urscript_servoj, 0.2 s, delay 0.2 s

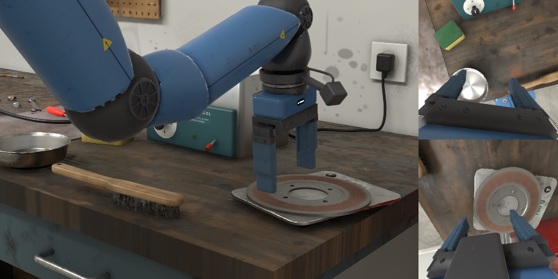R joints -1 30 78 0 -101 -90, 635 -208 71, 11 1 -99, 99 1 11, 94. L joints 2 22 106 4 -111 154, 591 220 155, 30 -5 -95, -42 -90 -8, 94. Torso joints 762. Camera -160 -723 352, 75 62 -24, 64 -77 1
servoj([-0.0126, 0.5312, 1.3536, 0.0042, -1.7699, -1.5696]) # right
rq_move(0) # right
servoj([0.0361, 0.3864, 1.8477, 0.0666, -1.9328, 2.6860]) # left
rq_move(0) # left
set_torso([0.762])

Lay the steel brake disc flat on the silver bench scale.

servoj([-0.0124, 0.3420, 1.7679, 0.0047, -1.7279, -1.5696]) # right
